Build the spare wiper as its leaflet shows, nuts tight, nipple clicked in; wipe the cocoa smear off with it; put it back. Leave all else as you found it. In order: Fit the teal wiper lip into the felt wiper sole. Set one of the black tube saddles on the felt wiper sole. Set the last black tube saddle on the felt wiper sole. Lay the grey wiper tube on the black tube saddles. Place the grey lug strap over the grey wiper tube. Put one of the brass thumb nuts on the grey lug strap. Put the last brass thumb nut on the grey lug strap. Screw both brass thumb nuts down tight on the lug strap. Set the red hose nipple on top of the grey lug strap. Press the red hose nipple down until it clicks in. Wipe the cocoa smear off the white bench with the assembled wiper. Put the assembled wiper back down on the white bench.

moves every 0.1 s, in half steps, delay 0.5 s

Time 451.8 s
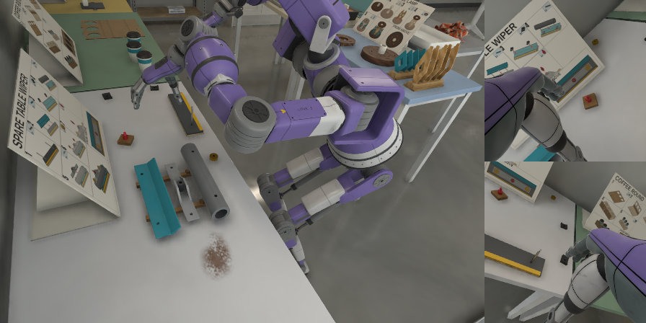C541 R481618530500600500402500479096t515488623i521606624m504606625r487607622e561562585 L457621444500600500598500521096t515512623i521394624m504394625r487393622e517595386

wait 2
Li501500500r500511501
Li502500500m501500500r500542494
Li502500500m502500500r502563467
Lr503549448
Lr502520458
Lr501502478
hold
Li500502501
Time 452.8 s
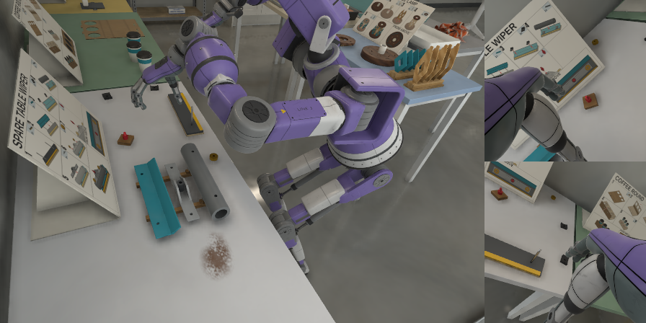C541 R481618530500600500402500479096t515488623i521606624m504606625r487607622e561562585 L457621444500600500598500521096t515512623i523395624m505394625r488440612e517595386

L501502496498508500500t500494501i500509501m500506500r500500499
L501504490498522498500t500489501i500514501m500512500
L501508482495538497500t500488501i501512500m500512500
L502512473492552497500t500488500i501510500m500512500
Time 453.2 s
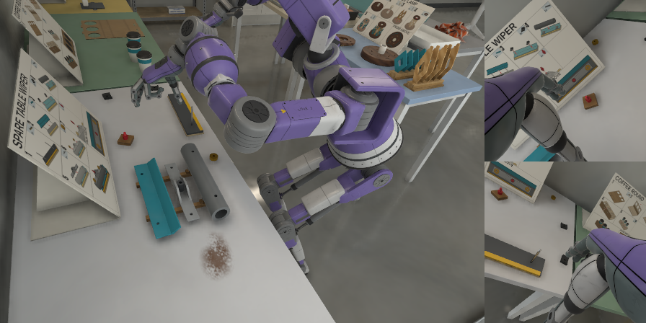C541 R481618530500600500402500479096t515488623i521606624m504606625r487607622e561562585 L457621444500600500598500521096t515512623i523394624m506394625r490460567e517595386

L504516469492560497500t500488500i500511500m500512500
L506516469492566497500t500487500i500511500m500512500
L505514467492566497500t500488500i500511500m500512500
L503514467492566497500t500489500i500512500m500512500e524508470
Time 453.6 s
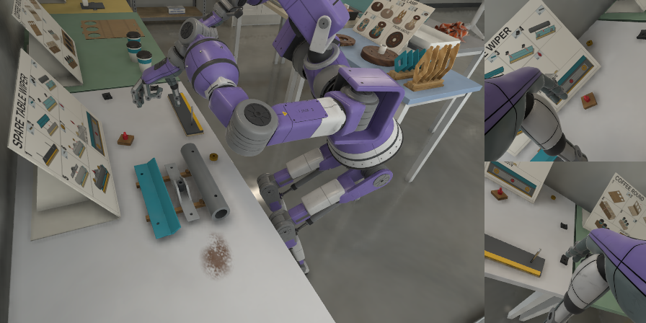C541 R481618530500600500402500479096t515488623i521606624m504606625r487607622e561562585 L457623442501600497600499500077t515500624i524410626m506406625r490460566e519596383

L503514467492566497500t500490500i500508500m500512500
L505516467490566497500t500491500i500506500m500505500
L505518467489566495500t500497500i500503500m500505500
L503516467491566495500t500497500
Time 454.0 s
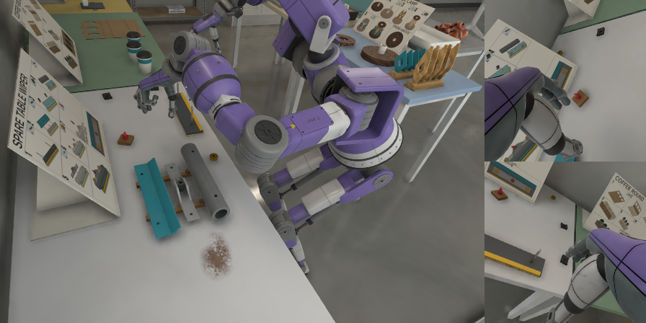C541 R481618530500600500402500479096t515488623i521606624m504606625r487607622e561562585 L458626435500600490591496459051t515486624i524422626m506420625r490460566e525600374

L506514469492568497500t500497499i500503499m500503499r500500499
L506516469490566497500t501488497i499507498m500506498r500500497
L505514467490566497500t500499500i500499500m501500500r500499500
L505514467490566497500i500497501r500500501
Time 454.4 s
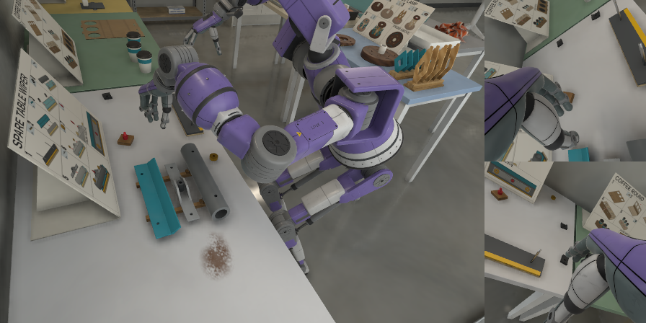C541 R481618530500600500402500479096t515488623i521606624m504606625r487607622e561562585 L459629428496599484561490421030t515476624i524432626m506430625r490460566e528602371

L505516467490566497500m500497501
L505516467489566495500e483488521
L504514469489564495500e483486523
L503514467490566497500e483488523
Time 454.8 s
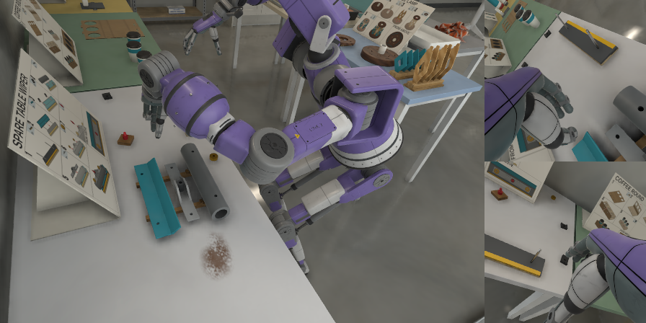C541 R481618530500600500402500479096t515488623i521606624m504606625r487607622e561561585 L460632421489598481515483403018t516469623i523436624m506436624r490460565e526604373

L505516467490568497500
L505514467490564497500e488480516
L505514467490564497500e492468511
L505514467490562497500e493462509
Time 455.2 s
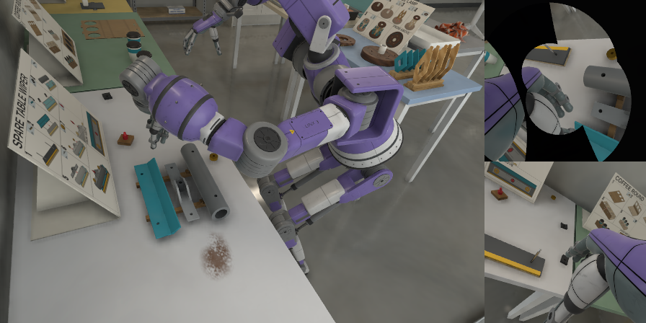C541 R481618530500600500402500479096t515488623i521606624m504606625r487607622e561562585 L461635414482597481467476409026t515473624i524432626m506433625r490460566e523602377

L502520473492550497500e495476509
L502530484494532499500e498498502
L501526494498514498500
hold
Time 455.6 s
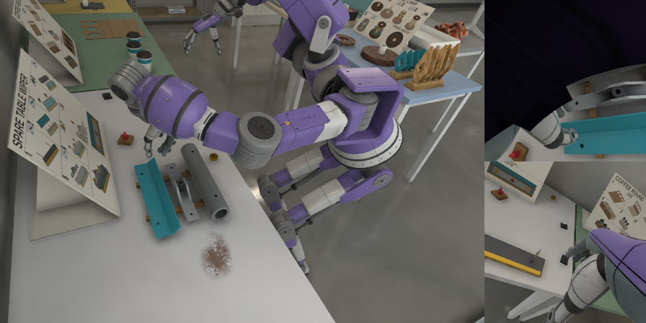C541 R481618530500600500402500479096t515488623i521606624m504606625r487607622e561562585 L462639406476596485427472437026t515473624i524432626m506433625r490460566e521598380

L500502500
hold
hold
L500514502
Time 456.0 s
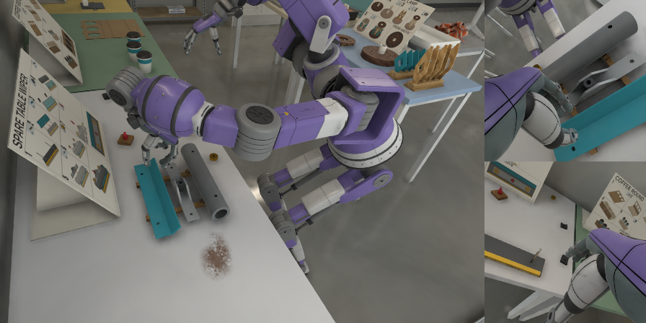C541 R481618530500600500402500479096t515488623i521606624m504606625r487607622e561562585 L462644403473596488413471459026t515473624i524432626m506433625r490460566e520596381

L503534504
L503544504
L500542502
L500528500
L500512500
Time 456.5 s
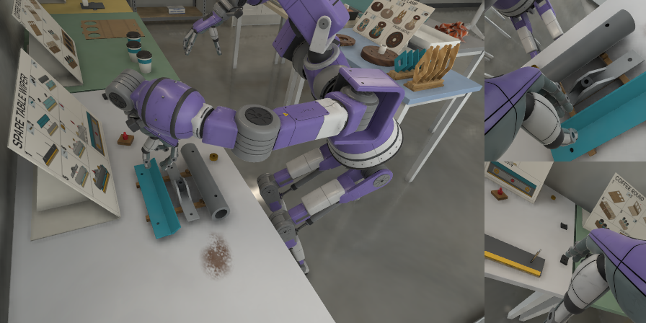C541 R481618530500600500402500479096t515488623i521606624m504606625r487607622e561562585 L462646403474596488413471459026t515473624i524432626m506433625r490460566e520597381

hold
hold
Li500501500
Lt500495500i500506500m500505500
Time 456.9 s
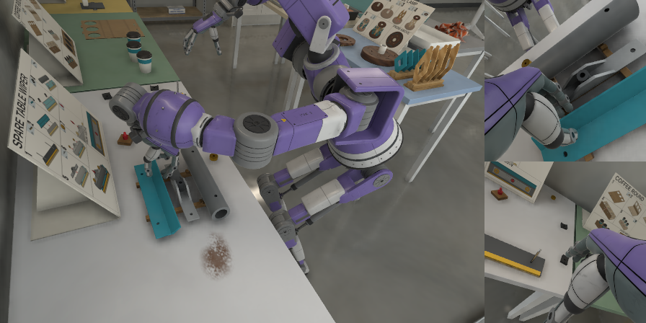C541 R481618530500600500402500479096t515488623i521606624m504606625r487607622e561562585 L463654403474596488413471459026t515473624i524432626m506433625r490460566e520601381

L502502502498500502500
Li500506500m500505500
L502502500t500496500i500506500m500505500
L502502500t500496500i500506500m500505500
L502504500t500496500i500507500m500505500
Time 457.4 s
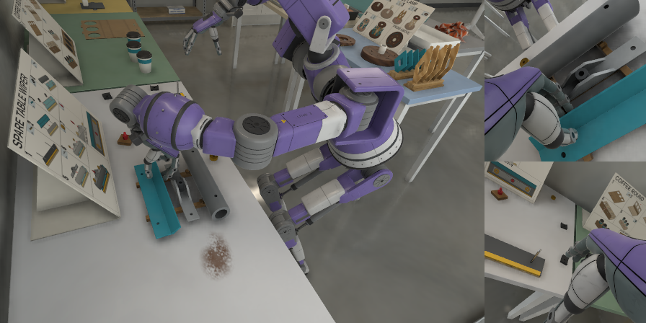C541 R481618530500600500402500479096t515488623i521606624m504606625r487607622e561562585 L462654403474596488413471459023t515472624i524434626m506434625r490460566e520601381

L502504500t500496500i500507499m500505500
Lt500498500i500506499m500505500
Lt500501500i500501499m500505500
L500502500t500495499i499504499m500501499
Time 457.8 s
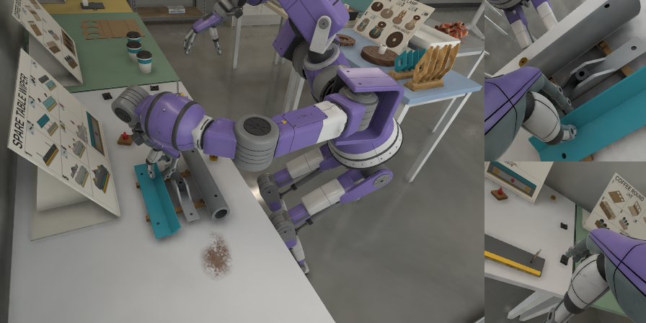C541 R481618530500600500402500479096t515488623i521606624m504606625r487607622e561562585 L463654403473595487414470460010t515467624i524442626m506441625r490460566e521602380

Lt501487496i498507498m500503497r500500498
Lt502481493i497509496m499505496r500500497
L500496500t502481493i497509496m499506496r500500497
L500476502500496498500r500500497
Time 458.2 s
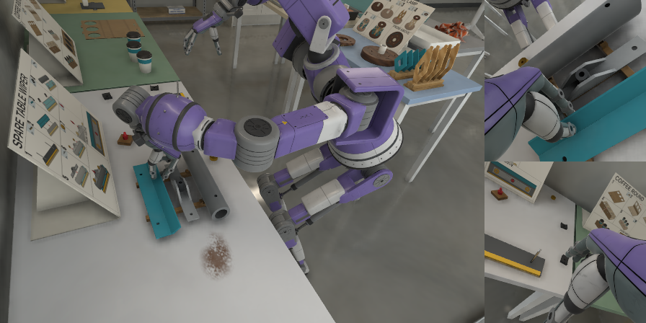C541 R481618530500600500402500479096t515488623i521606624m504606625r487607622e561562585 L463655403473595487414470460005t515466625i525446626m506446626r490460566e521602379

L500452502500490498500t502484494i498510496m500507497r500500497
L499436504497482496500r500500497e495464509
L499432508495476495500i499508497m500505498r500500497e492460515
L497444519495470495500
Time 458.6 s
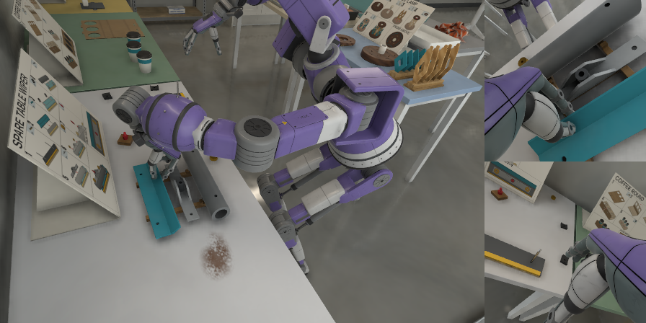C541 R481618530500600500402500479096t515488623i521606624m504606625r487607622e561562585 L463654403473595487414470460002t515463624i523447626m506446625r490460563e521602379

L496464527493466495500t502483494r500499498
L494480531493462493500
L495490535493462493500
L493494537493460495500m500503499r500499498
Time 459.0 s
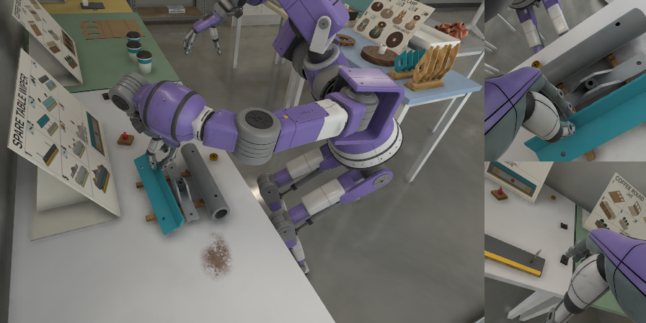C541 R481618530500600500402500479096t515488623i521606624m504606625r487607622e561562585 L463642404477596482419471450000t515464624i524448625m506448624r490460559e520595381

L493494535493460495500
L495494535493462495500
L495494535493462495500r499499500
L495494533493462493500e493488523
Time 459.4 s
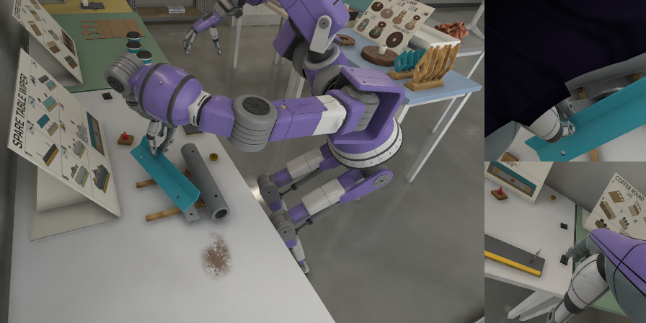C541 R481618530500600500402500479096t515488623i521606624m504606625r487607622e561561585 L463637410488595472434471431000t515464624i524448625m506448624r490459558e517593387

L493494533493460493500
L493492533493460495500
L495494533493462495500
L495494533493462495500
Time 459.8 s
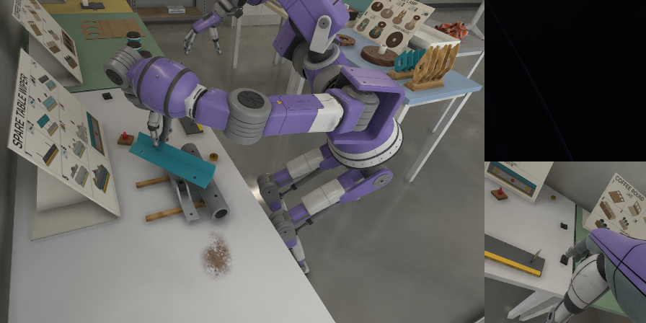C541 R481618530500600500402500479096t515488623i521606624m504606625r487607622e561561585 L462635418501594465456469416001t515463624i524448625m506447624r490458556e515592392

L493494533493460493500
L493494533493460493500
L495494533493460495500
L494494531493462495500
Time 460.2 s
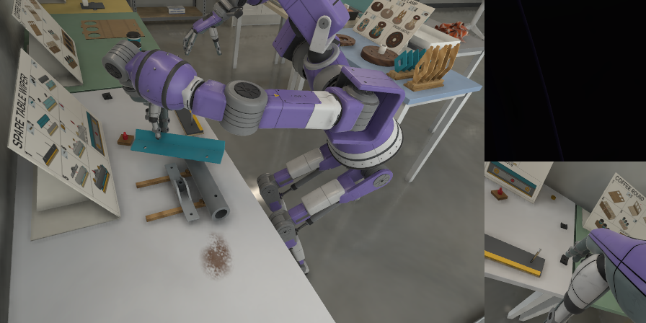C541 R481618530500600500402500479096t515488623i521606624m504606625r487607622e561562585 L461634425516591463481466408001t515463624i524448625m506447624r489457556e513591397

L494494531493462495500
L495494533493460495500
L495494533493460493500
L494494531493460493500e497488519
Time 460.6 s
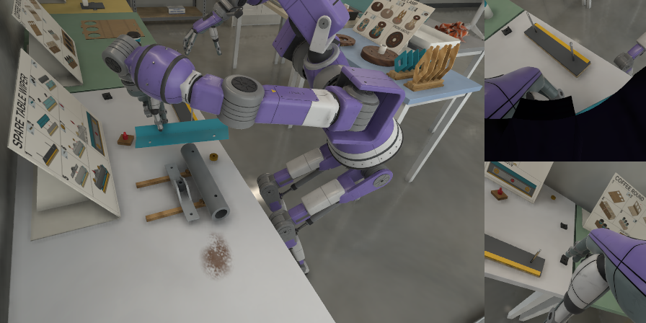C541 R481618530500600500402500479096t515488623i521606624m504606625r487607622e561562585 L461632433532588465507461408001t515463624i524448625m506447624r489457556e512590402

L494494531493462495500
L496494531493462495500t503482493
L494494531493460493500
L494494531493460493500
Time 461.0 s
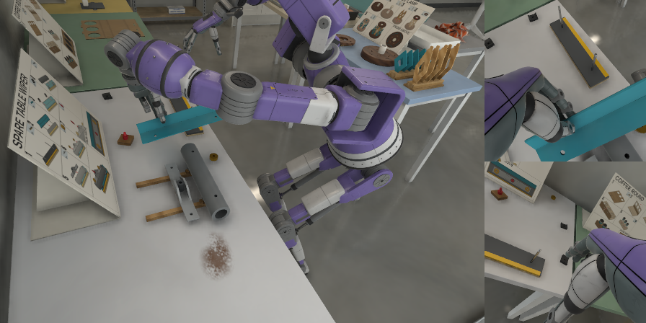C541 R481618530500600500402500479096t515488623i521606624m504606625r487607622e561562585 L460631440545585472532456416001t515463624i524448625m506447624r489457556e511589406

L496494531493460495500
L496494529493460495500
L496494531493460493500
L496494531493462493500
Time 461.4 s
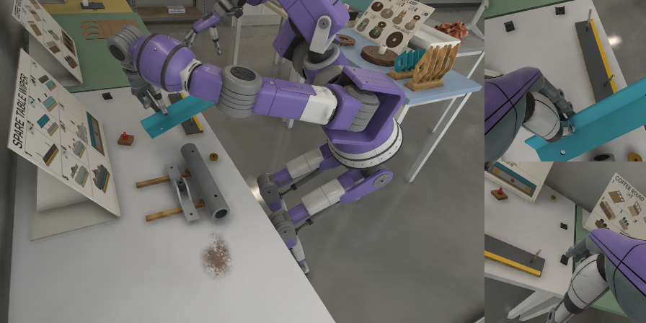C541 R481618530500600500402500479096t515488623i521606624m504606625r487607622e561562585 L459630447556581483552449431000t515463624i524448625m506447624r489457556e510588409

L496494531493460495500
L496494531493460495500e500484512
L496494529493462495500
L496492531493460493500
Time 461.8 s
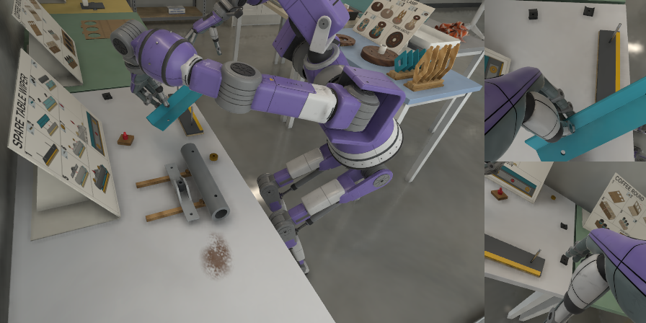C541 R481618530500600500402500479096t515488623i521606624m504606625r487607622e561562585 L459628454563578496567443452000t515463624i524448625m506447624r489457556e510586412

L498494531493460493500
L498494531493460495500
L498496529493462495500
L499508522495462495500
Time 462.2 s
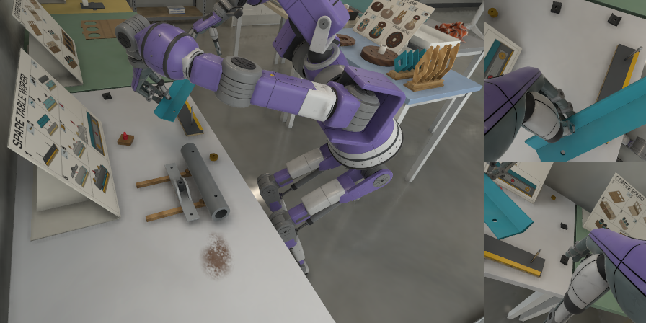C541 R481618530500600500402500479096t515488623i521606624m504606625r487607622e561562585 L458627461565575511575438477000t515463624i524448625m506447624r489457556e510584415

L499524518495464495500
L499536508495470495500i497508496m500503499
L501538504495478497500
L500522500498488498500
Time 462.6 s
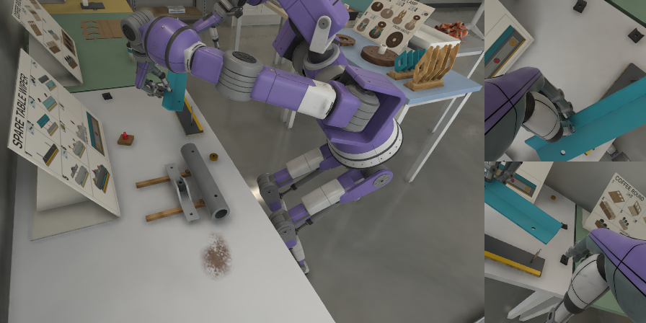C541 R481618530500600500402500479096t515488623i521606624m504606625r487607622e561562585 L457626468563573526575434503000t515463624i524448625m506447624r489457556e510583418

hold
L500500498
hold
L500500500i498509497r500502501
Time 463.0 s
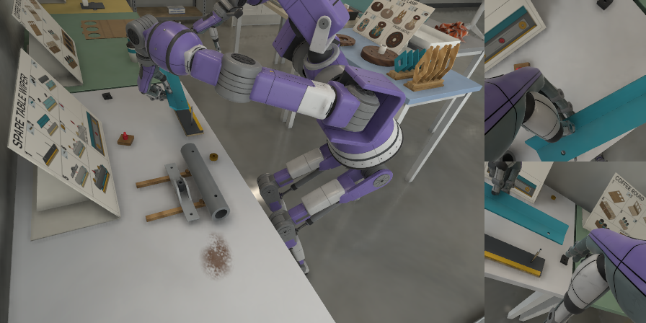C541 R481618530500600500402500479096t515488623i521606624m504606625r487607622e561562585 L457632471558572537570432522000t515463624i523448625m507447624r489457556e510585417

hold
hold
Lr501502501
hold
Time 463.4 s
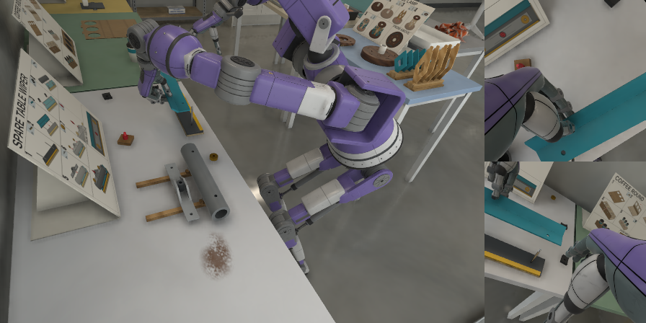C541 R481618530500600500402500479096t515488623i521606624m504606625r487607622e561562585 L457633471558572538569432524000t515463624i523448625m507447624r489457556e510585417

Lr500502501
hold
hold
hold
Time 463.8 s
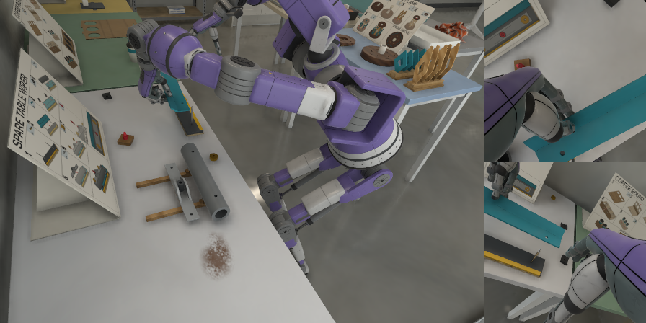C541 R481618530500600500402500479096t515488623i521606624m504606625r487607622e561562585 L457633471558572538569432524000t515463624i523447626m507447624r490460557e510585417

hold
L515504506498498500500
L530508512494494503500
L534508513495494505500
L530506510496496503500
L519504505498498500500
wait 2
